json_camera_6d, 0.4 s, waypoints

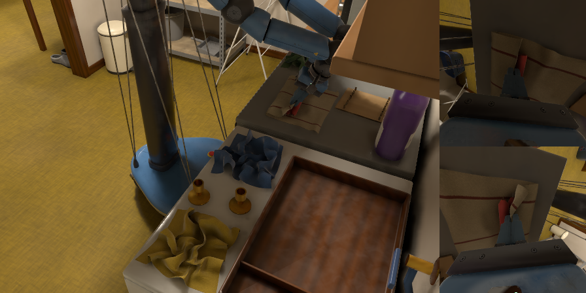R 256 -156 1246, -39 53 75, -89 -43 -16, 4. L 310 -228 1328, -39 53 75, 80 61 -1, 2. Base. Camera 1610, 0 -74 -67
{"right": {"position": [0.256, -0.156, 1.246], "rotation": [-0.237, 0.731, -0.640, -0.890, -0.427, -0.158], "gripper": 0.004}, "left": {"position": [0.310, -0.228, 1.328], "rotation": [0.460, -0.592, 0.661, 0.796, 0.605, -0.012], "gripper": 0.002}, "base": [0.000, 0.000, 0.000]}

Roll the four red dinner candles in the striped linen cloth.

{"right": {"position": [0.256, -0.156, 1.246], "rotation": [-0.237, 0.732, -0.639, -0.891, -0.426, -0.158], "gripper": 0.037}, "left": {"position": [0.310, -0.229, 1.328], "rotation": [0.460, -0.592, 0.661, 0.796, 0.606, -0.011], "gripper": 0.034}, "base": [0.000, 0.000, 0.000]}
